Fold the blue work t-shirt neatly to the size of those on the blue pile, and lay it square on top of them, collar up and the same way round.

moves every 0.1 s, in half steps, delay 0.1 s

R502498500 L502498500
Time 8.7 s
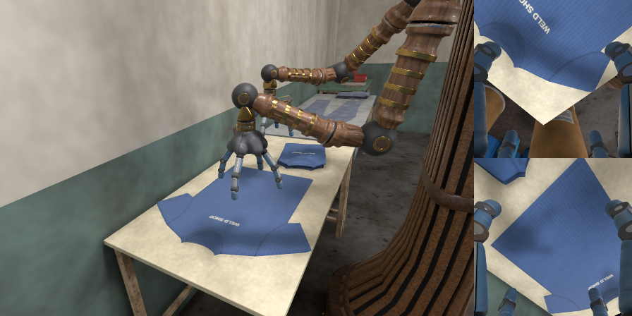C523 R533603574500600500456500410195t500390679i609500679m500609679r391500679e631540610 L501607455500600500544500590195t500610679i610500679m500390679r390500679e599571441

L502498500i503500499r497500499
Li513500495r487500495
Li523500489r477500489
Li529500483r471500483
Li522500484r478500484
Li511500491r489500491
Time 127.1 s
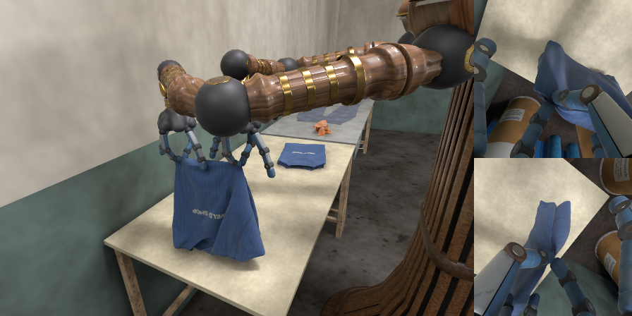C523 R495586438498600497434496425000t500490674i616500677m500507672r379500675e548530533 L444591466498600496567504575002t500512676i616500677m500490675r385500677e491527375

R524544540494500503500e522532551 L523544536495500505500e497520539
R525542542494500501500 L524544538495500505500e499522539
R526540542494500501500 L526542540e498518543
R526540542496500501500 L526538538496500503500e500520543
R525538542496500503500 L526536540496500503500e501522547
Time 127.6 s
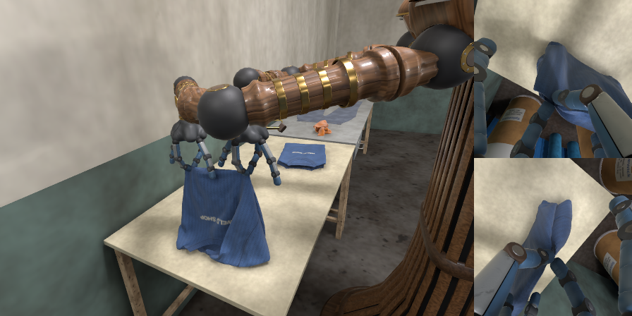C523 R502599449495600491434490426000t500490674i616500677m500507672r379500675e556539547 L450604476495600491566510574002t500512676i616500677m500490675r385500677e491532385

R527538544496500503500 L525536542496500503500e501518549
R527538546496500501500 L526536542496500503500
R527540546496500501500 L526536542496500503500
R527540546496500503500 L525536542496500503500
R527540546494500503500 L526538542494500503500
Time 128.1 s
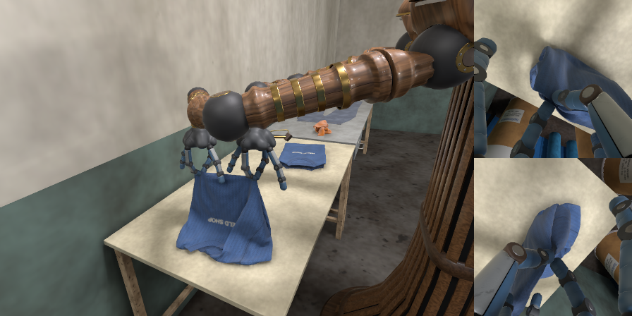C523 R508610461493599488434486426000t500490674i616500677m500507672r379500675e567549560 L456615487493599487566514574002t500512675i616500677m500490675r385500677e492537397

R527542546 L526540542
R527544546496500501500e547526542 L527540544496502503500e509516555
R525546544496500503500e549526541 L526540542495500505500e512514559
R525546544496500503500e552530539 L525540542e513518559
R527546544496500501500e554530536 L525542542496500503500e517520558
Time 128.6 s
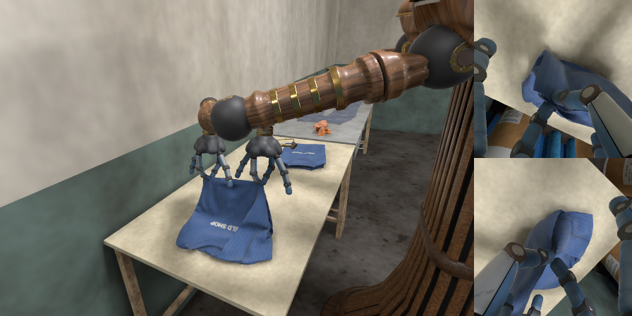C523 R515623473491598484435482427000t500490674i616500677m500507672r379500675e581557572 L463627499490598483565519573002t500512675i616500677m500490675r385500677e495542412

R527548544494500503500e556530536 L524542540496502503500e520520561
R527548544 L526544540496502503500e522524559
R527548544496500501500 L526542540496500503500e524522562
R527550544496500501500 L525542542497500505500e527518564
R525550544496500503500 L526544542497500505500e529520566
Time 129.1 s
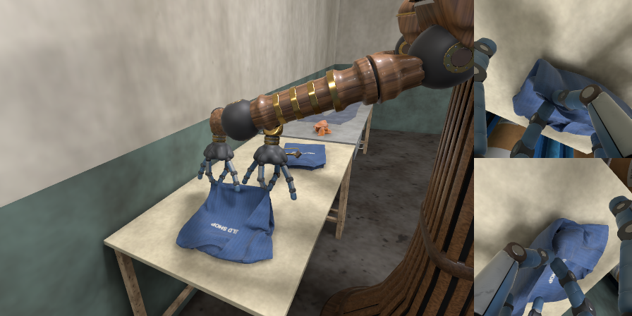C523 R522637486489597479435477428000t500490674i616500677m500507672r379500675e598565581 L469639510489597479565524572002t500512675i616500677m500490675r385500677e501547427

R526550542496500503500 L526546540496500503500e533520567
R525548544496500503500 L524544538496500503500
R525548542496502503500 L524542538
R524548540496502503500 L524542538499502504500
R521544537 L521538533497502505500
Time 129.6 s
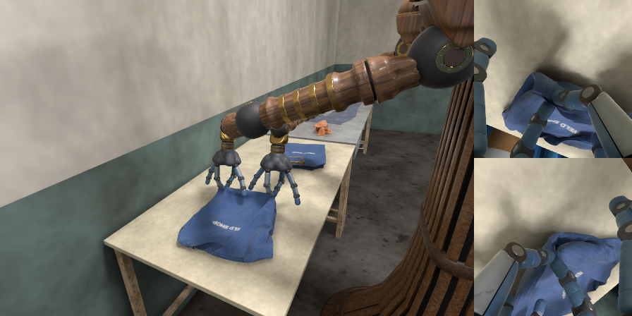C523 R529651498486596475435473429000t500490674i616500677m500507672r379500675e615571587 L476653522487596475564528571002t500511675i616500677m500490675r385500677e511553444

R518538531498500500500 L520534529
R517532525498500500500 L515528524500500502500
R514526520498500500500 L511520516498500502500m500528479
R509518513 L511514512
R506512509 L508510509
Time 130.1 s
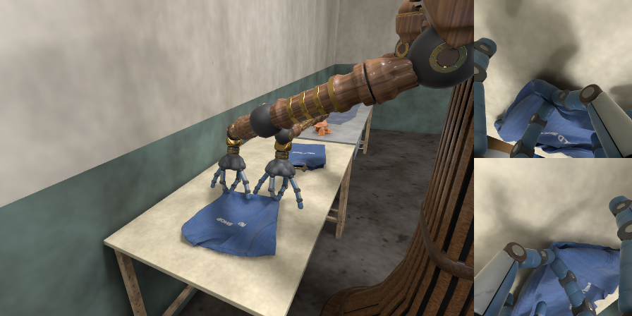C523 R533661506485595473436470429000t500490674i616500677m500507672r379500675e623573589 L480661529485595472564531570002t500511675i616500677m500490675r385500677e521556456

R505506503 L505506503
R502502500500500502500
hold
hold
hold
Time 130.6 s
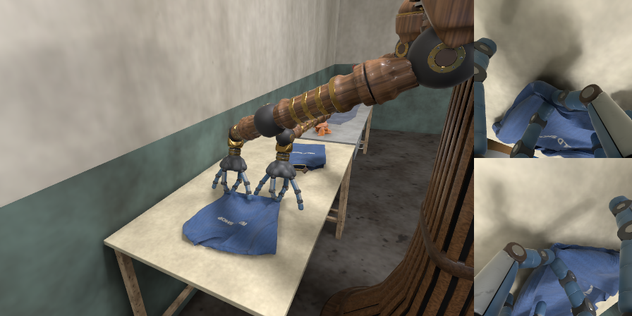C523 R533662507485595473436470429000t500490674i616500677m500507672r379500675e624573589 L480662530485595472564531570002t500511675i616500677m500490675r385500677e522557457

R502498500
L501496496
L500496492
hold
L501498494
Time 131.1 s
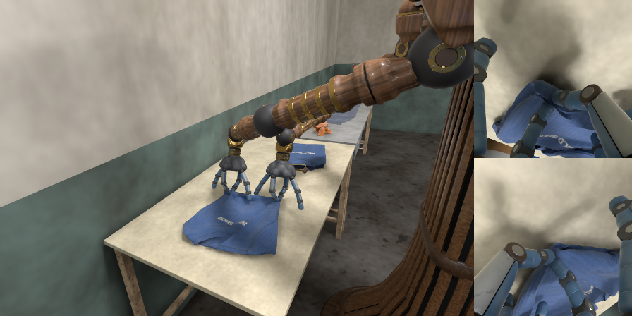C523 R534662507485595473436470429000t500490674i616500677m500507672r379500675e624573589 L480662530485595473564531570002t500511675i616500677m500490675r385500677e521557456

hold
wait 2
Rt500512492i504500498m500483488r497500498 Lt500486490i504500498m500522483r495500498
Rt500500499i516500491m500499498r487500492 Lt500499498i516500491m500505495r483500491
Rt500488504i520500488m500514505r484500490 Lt500511502i527500483m500489502r481500489
Rt500485505i524500484m500518507r480500485 Lt500514504i521500487m500484504r480500487
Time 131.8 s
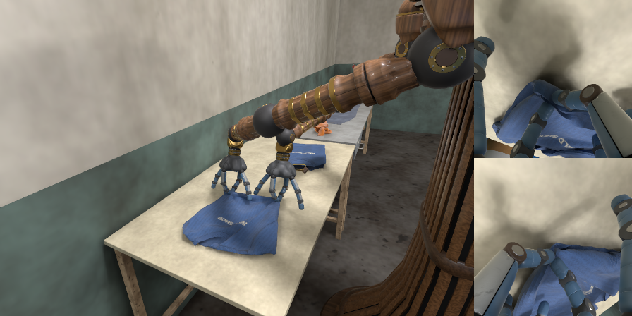C523 R534662507485595473436470429000t500488674i625500672m500508672r371500671e624573589 L480662530485595473564531570005t500513675i626500672m500489675r374500672e521557456

Rt500486504m500518506r486500489 Lt500513504i515500489m500483505r483500488
Rt500494502i509500492m500508503 Lt500505502m500491503
Rt500499500i503500497 Lm500498501
Ri503500497
Lr498500498
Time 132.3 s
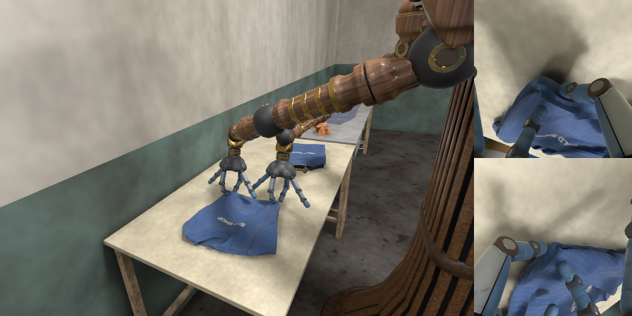C523 R534662507485595473436470429032t500474679i643500661m500526679r354500658e624573589 L480662530485595472564531570033t500526679i646500658m500474679r356500659e521557456

Lt500500499
R502496500t500498500i505500496m500502500 L504496497t500501500m500498500
R502492502t500499500m500501500 L504492501t500500499m500499500
R505486505t500496500i502500498m500504500 L507484505t500504500m500496500
R508480511t500499500m500501500e502482512 L510478508t500501500m500499500
R508474511t500495500m500505500 L510472510t500505500m500495500
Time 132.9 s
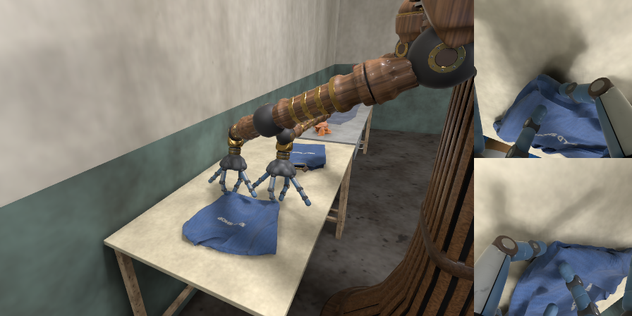C523 R534660509485595473436470429037t500471679i646500657m500528679r354500658e626571591 L481660531485595473564531570037t500529679i646500658m500472679r356500659e521556457

R508470509t500499500m500501500 L508470511t500501500m500499500
R505468507t500495500m500506500 L505468505t500506500m500494500
R504468501502500498500t500499500m500501500 L504466501502500500500t500501500m500499500e490482500
R504470497505500495500t500495500m500506500 L501466496506500497500t500506500m500494500e479482486
R498468492509500494500t500495500m500505500 L498466492509500494500m500495500e474488472
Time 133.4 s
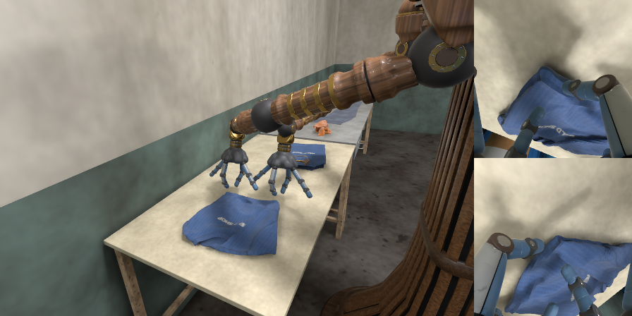C523 R536652511486595474435471429046t500467679i646500657m500533679r354500658e625567594 L482652534484595474564530570046t500533679i646500658m500467679r356500659e517551454

R498466488513500493500 L494464491513500491500e473490465
R497468486513500493500 L492466489513500491500
R495466485513500493500 L491466485513500493500
R497466482513500493500 L489466484513500493500
R496468478511500494500 L486466482511500492500
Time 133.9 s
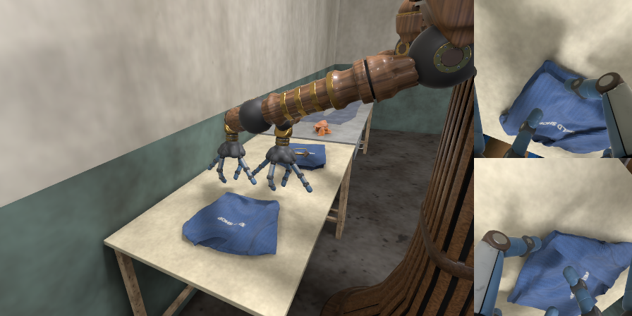C523 R535643509491598485434483427056t500462679i646500657m500537679r354500658e613561592 L480643532490598485566518573055t500538679i646500658m500462679r356500659e508549441

R493470477511500494500 L486470480509500492500
R494476481509500494500 L488476482507498495500
R497486486 L493484487506498497500
R498494492502500498500 L498492492
hold
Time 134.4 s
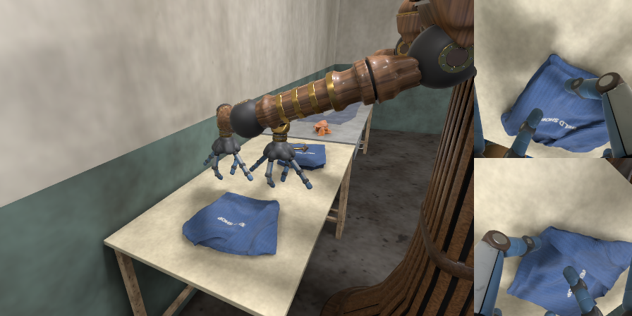C523 R533637504496600492433491426056t500462679i646500657m500537679r354500658e603558589 L477637528495600492566509574056t500538679i646500658m500462679r356500659e504548433

R502498498
hold
hold
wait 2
R499498494
hold
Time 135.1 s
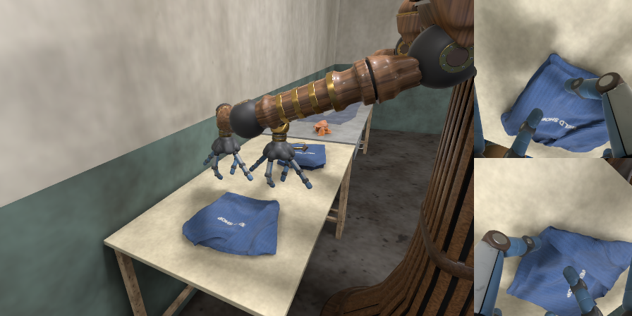C523 R533637504496600492433491426056t500462679i646500657m500537679r354500658e603558589 L477637528495600492566509574056t500538679i646500658m500462679r356500659e504548433

hold
R502500498
hold
Rt500503500m500497500 Lt500498500m500503500r498500498
R499498494t500505500m500494500 L499498494502500500500t500495500m500506500
R496498489t500505500 L496498489t500495500e497496496
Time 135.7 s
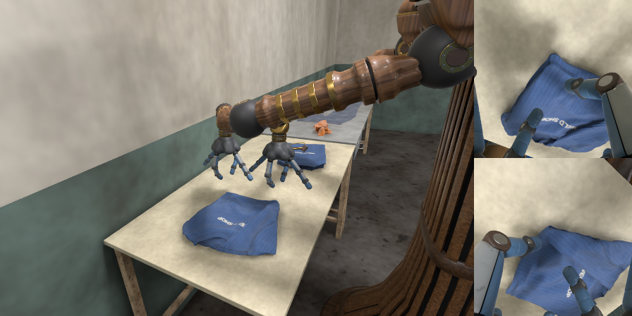C523 R533637504496600492433491426050t500465679i646500657m500535679r354500658e602558588 L477637528496600492566509574051t500535679i646500658m500465679r357500660e504549433

R490498480502498500500t500505498i498500502m500492497r501500501 L492498479t500498499m500504498e494496489
R484500472t500502500i499500500m500499500r501500500e466496480 L486498470t500493497i497500502m500511495r500500499e492500481
R479500463m500501500 L480498459502500500500t500499500i500500499m501500500r496500496e490504469
R473500456502500500500i501500499r498500498 L474500450504498497500i501500499m500497502e488506462
R469504447504498499500 L472504442r497500497e489508455
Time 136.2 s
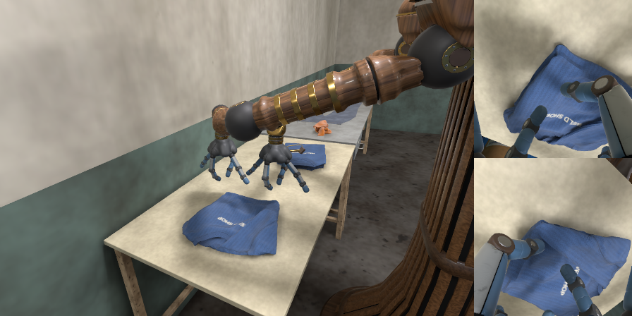C523 R528637496497600493434493425043t500469679i645500658m500531679r358500662e593558582 L472637520496600494566507575041t500531678i645500658m500470678r358500661e500548424

R466504441r495500496 L469504437502498500500m500498501r497500497e488506451
R466506441502498500500r496500496 L469506437504498499500
R467508443504496499500r498500498 L470508439504498497500r497500497
R467508445 L470510441502496498500
R467510447502498502500 L470508443502496498500r497500497
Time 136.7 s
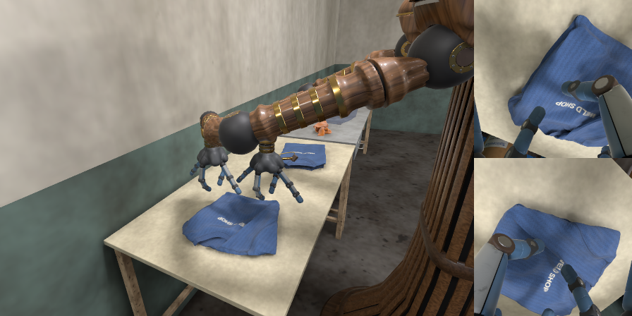C523 R517640480499600496436496424044t500469679i646500657m500532679r354500657e578559568 L462640503498600497564504576043t500532678i646500658m500468679r361500663e497551407

R470510449502498502500e457498447 L473510444r497500497e497504462
R470510451502498502500e459496447 L473512446502498500500r497500497e497502464
R470512453502496502500e463500446 L474512448504498499500e501508465
R475514454502496500500e467502445 L476512450504498499500r495500495e504510467
R475514456502498500500e469502445 L478514451502498498500r494500495e503510473
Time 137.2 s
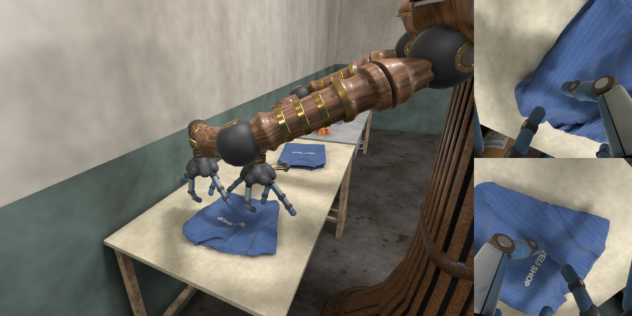C523 R508643467500600499438499422044t500469679i646500657m500532679r354500657e567559553 L454643488499600499563501578043t500532679i646500658m500468679r364500666e497553394

R475514456502498502500 L479514455502498498500e505510475
R475516456 L479516455502498500500e504510477
R475516456 L477516454r495500496e504508479
R475520456 L479520453r495500496e505510483
R473526456500500502500 L478526451r495500496e507512484
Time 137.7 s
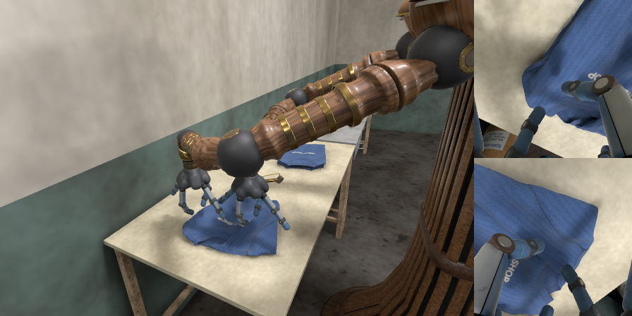C523 R500649454500600500439500421044t500469679i646500657m500532679r354500657e560559538 L447649475500600501562499578043t500532679i646500658m500468679r358500662e498556386

R476530460 L481530457r496500496e508514488
R481532463 L483532463r497500497e507514495
R489532474 L489532474e507514503
R493532485 L495532485e506514509
R497534494 L499532494
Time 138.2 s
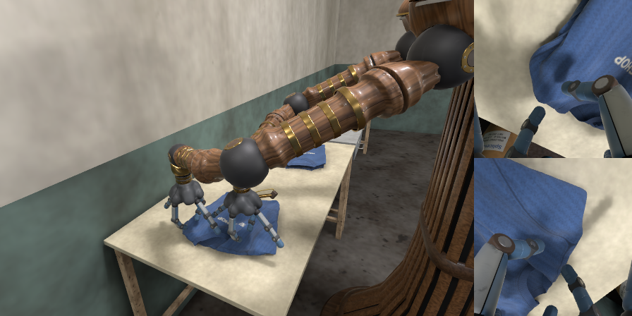C523 R495658445500600501439501421044t500469679i646500657m500532679r354500657e557562525 L442658466500600501562499578043t500532679i646500658m500468679r354500658e500559383

R502536500 L502534500
R504534501 L504534501
R504530501 L504530501
R502524502 L502522500
R502518502 L504518499
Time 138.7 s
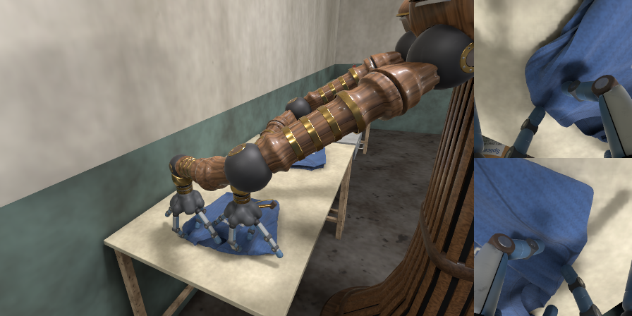C523 R494667445500600501439500421044t500469679i646500657m500532679r354500657e559567522 L442668466500600500562499578044t500532679i646500658m500468679r354500658e502564386

R504512499 L504512499
R504508501 L502506502
Rt500499500 Lt500501501
hold
hold
Rt500498501
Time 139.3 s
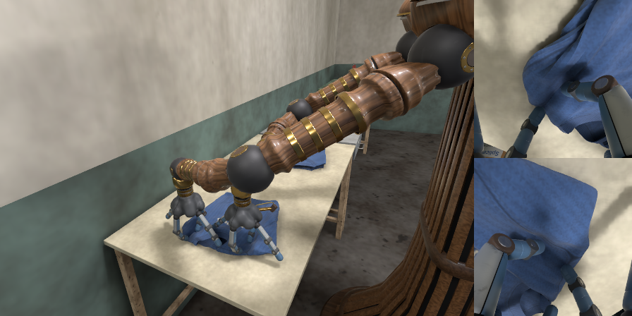C523 R495669445500600501439500421043t500469678i646500657m500532678r354500657e559567521 L442669466501600501562499578043t500531678i646500658m500468679r354500658e502565386

Rm500500501 L502504500
R502504502 Lt500502502
R502506502t500498501 L502506500t500503502
R502508502
L502508500
hold
Rt500499500m500498499 Lt500500501m500502499
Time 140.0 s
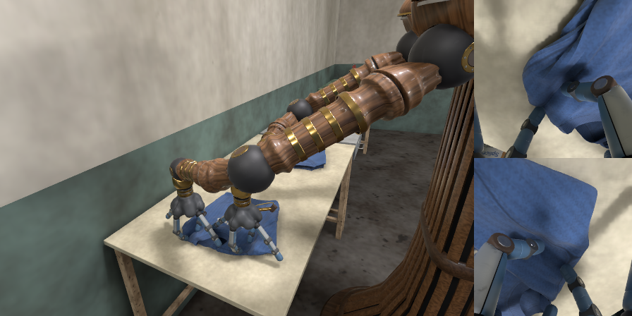C523 R494669445499600501439500421043t500469678i646500657m500531679r354500657e559567521 L442669466501600502562498578042t500530678i646500658m500468679r354500658e503565387

Rt500505498i497500503m500492497r504500503 Lt500496498i497500502m500507497r503500503
Rt500509496i493500506m500486494r507500506 Lt500493497i493500506m500512495r508500506
Rt500512495i493500506m500482491r508500506 Lt500493497i492500506m500511495
Rt500514493i492500506m500479488r508500506 Lt500492497i492500506m500513494r508500506
Rt500510496i492500506m500486492r508500506 Lt500490495i492500506m500515492r508500506
Rt500504499i492500506m500495498r508500505 Lt500493497i492500505m500511495r508500505
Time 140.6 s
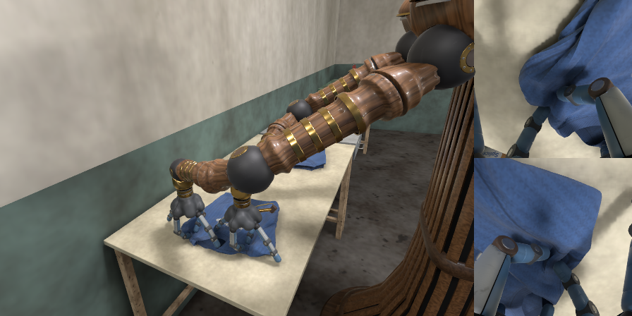C523 R494670445500600501439500421004t500485671i637500665m500508667r363500664e559568521 L442670466501600501562499578015t500519673i636500665m500484672r364500665e503565387

Rt500498503i492500505m500503504r508500505 Lt500498500i492500505m500503499r508500505
Rt500496504i492500505m500506506r508500505 Lt500503503i492500505m500496504r508500505
Ri492500505m500506506r508500505 Lt500504504i492500505m500493506r508500505
Rt500499501i496500503m500505504r505500503 Li491500505r509500505
Rt500497502i506500496m500507504r495500497 Lt500500503i492500504m500498504r508500504
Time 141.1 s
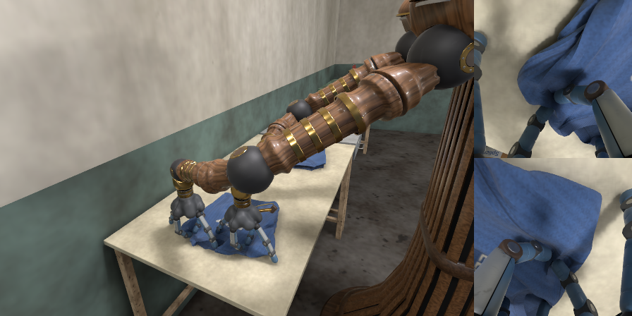C523 R494670445499600501439500421009t500483674i625500673m500512673r374500671e559568521 L442670466500600501562499579011t500517674i624500673m500486673r376500673e503565387

Rt500494503i517500488m500511505r484500489 Lt500501503i498500501m500499503r501500501
Rt500492504i518500487m500512505r481500487 Lt500502503i505500497m500498502r495500497
Rt500492504i513500489m500512505 Li510500495r490500495
Rt500492503i507500494m500511504 Li512500493m500498502r489500493
Rt500494504m500506503 Lt500504503i510500494m500498502r491500494
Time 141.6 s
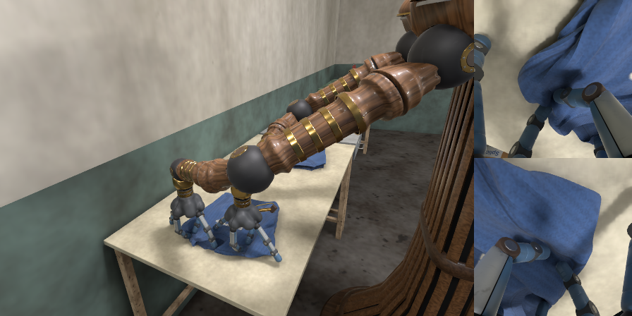C523 R494670445499600501439500421022t500480676i643500660m500521677r355500659e559568521 L442670466500600501562499579011t500514675i626500672m500484676r373500672e503565387

Rt500499502i502500498m500499500r501500501 Lt500506503i510500493m500496501r490500493
Rt500504499i498500502m500492496r505500504 Lt500508503i513500491m500494501r488500491
Rt500508496i494500505m500486492r507500506 Lt500509503i512500491m500493502r489500491
Rt500506498i492500507m500490495r508500506 Lt500510504m500494502r492500493
Rt500501500i491500507m500496499r508500506 Lt500510504i503500497m500495502
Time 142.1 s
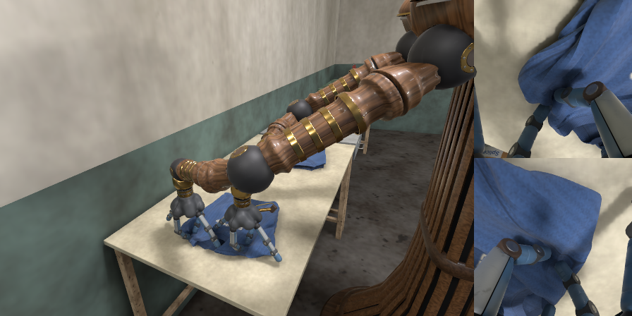C523 R494670445500600501439500421007t500486674i640500663m500512672r360500663e559568521 L442670466500600501562499579019t500518676i645500659m500479678r357500660e503565387

Rt500500501i493500505m500499500r508500506 Lt500506504m500498502
Rt500502499i495500504m500496499r508500505 Lt500501501m500503499r500500501
Rt500502500i497500502m500497499r508500505 Lt500497499i499500501m500509496r502500503
Rt500501500m500499500r508500505 Lt500494497i495500504m500513493r508500506
Rt500499502m500502502r508500505 Lt500496499i492500506m500509496r507500506
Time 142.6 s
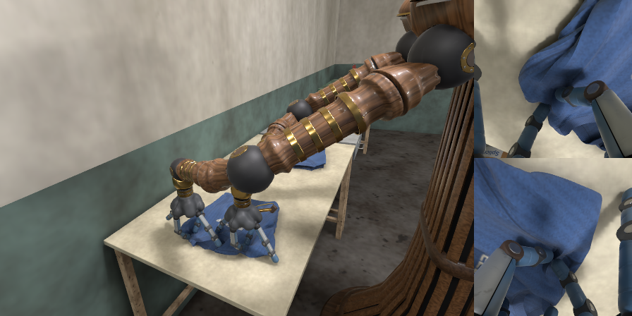C523 R494670445499600501439500421002t500487674i629500671m500509672r371500671e559568521 L442670466500600501562499578014t500517675i641500662m500483676r356500659e503565387

Rt500502499i499500500m500498499r508500504 Lt500495498i492500506m500509495r508500506
Ri499500501m500496498r505500503 Lt500494497i492500506m500510494r508500506
Rt500507496i498500501m500490494r504500502 Lt500490494i492500505m500515490r508500506
Rt500509495i496500502m500487492r504500502 Lt500490494i495500503r508500505
Rt500513492i498500501m500481487r503500501 Lt500486491i497500502m500519486r508500505
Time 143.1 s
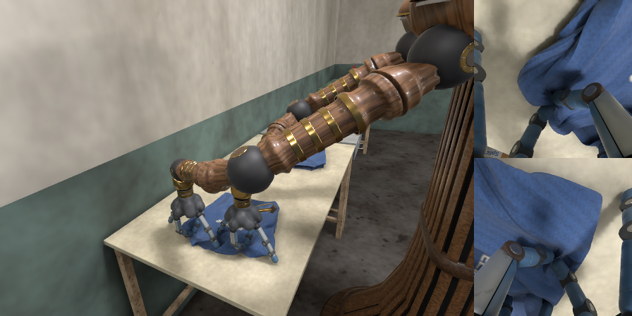C523 R494670445499600501439500421000t500489673i627500672m500508672r378500675e559568521 L442670466500600501562499578000t500512673i628500671m500492672r368500669e503565387

Rt500514491i497500502m500480485r503500501 Lt500485491i495500503m500521485r508500505
Rt500515491i496500502m500479485r504500502 Li495500503r508500504
Ri497500501r505500502 Lt500485490i498500501
Rt500515490r505500502 Li498500501m500522484r504500502
Rt500515490i497500501m500478484 Lr505500502
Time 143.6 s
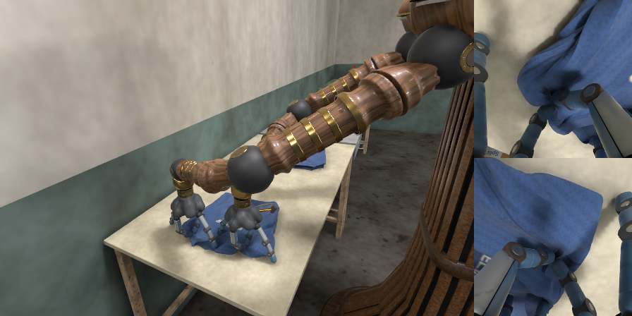C523 R494670445499600501439500421000t500490674i622500674m500508672r381500675e559568521 L442670466500600501562499578000t500511674i623500674m500492672r380500675e503565387

Ri495500502 Li498500501
Ri495500502 Li498500501
Rt500516489i496500502
Li498500501
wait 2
Li499500500
hold
Li498500500
Li497500501
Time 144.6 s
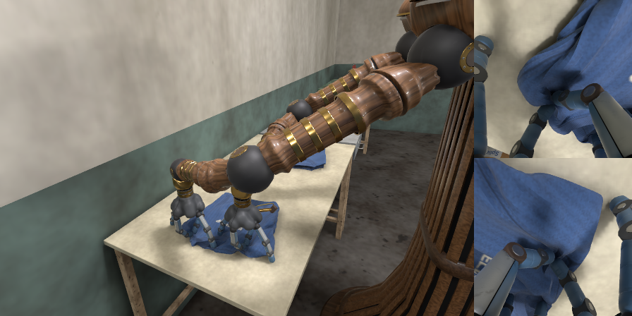C523 R494670445499600501439500421000t500490674i616500677m500508672r382500675e559568521 L442670466500600501562499579000t500511674i618500676m500492672r383500676e503565387

R504498501 L502496502i497500501
R507492505 L505490503
R510482508e496490511 L508482509e495488507
R512472510 L509472513
R512464512 L509464517
R515462513 L511462516
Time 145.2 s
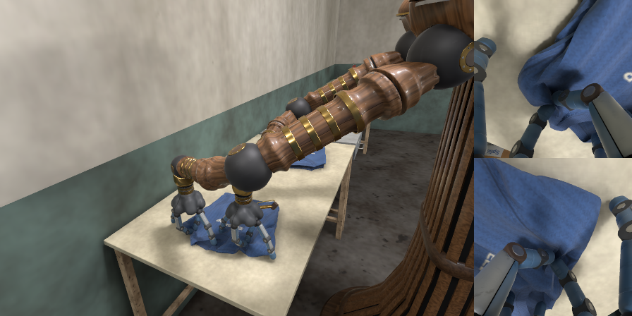C523 R496666447499600501439500421000t500490674i616500677m500508672r384500676e559566526 L443666468500600500562500579000t500511674i616500677m500492672r384500677e501562386

R515462513 L512460518
R515462513m500477483 L511462516
R514462511 L509462517
R513464514e496482519 L509462517e490480512
R515464513500500498500 L512462518
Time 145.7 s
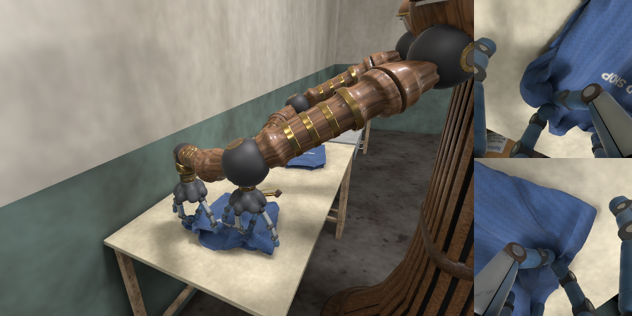C523 R500655450499600500439500421000t500490674i616500677m500508673r384500677e560562534 L446655472500600501562500579000t500511674i616500677m500492672r384500677e499558386

R515462513 L512462518
R514466511 L509466517
R512472510 L509472513
R507480507 L508480509
R505488503 L505486505
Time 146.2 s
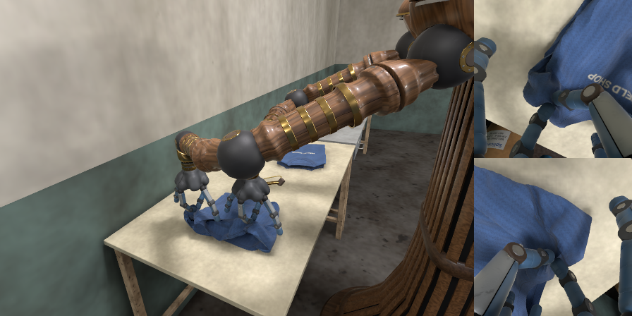C523 R503647453499600500439500421000t500490674i616500677m500508673r384500677e560559539 L448647476500600501562500578000t500511674i616500677m500492672r384500677e498555386

hold
R504498501
hold
hold
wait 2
R505498503 L505498503
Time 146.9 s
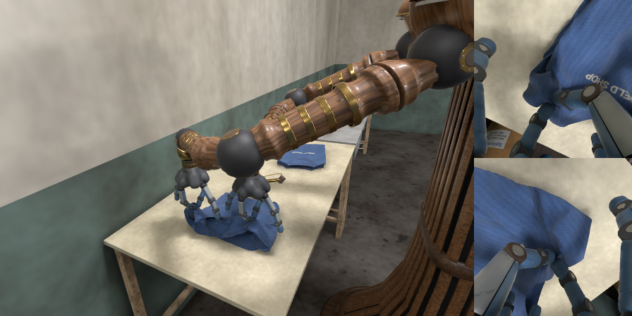C523 R503646454500600500439500421000t500490674i616500677m500508672r384500677e560559539 L448646477500600501562499578000t500511674i616500677m500492672r384500677e498555386

hold
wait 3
R502498502 L502498502
hold
R505496503 L505496503
R507494505 L505494505
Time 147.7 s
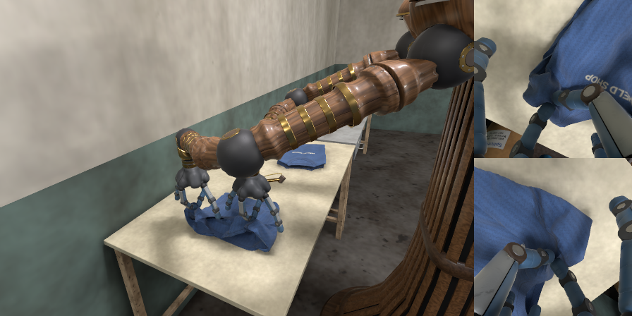C523 R503646454500600500439500421000t500490674i616500677m500508672r384500677e561559540 L448646477500600501562499579000t500511674i616500677m500492672r384500677e498555387

R512490508 L508488511
R516484511 L512482518
R524478518 L515478526e494488524
R529474521 L519472533e493484528
R531470524 L521468537e494486530
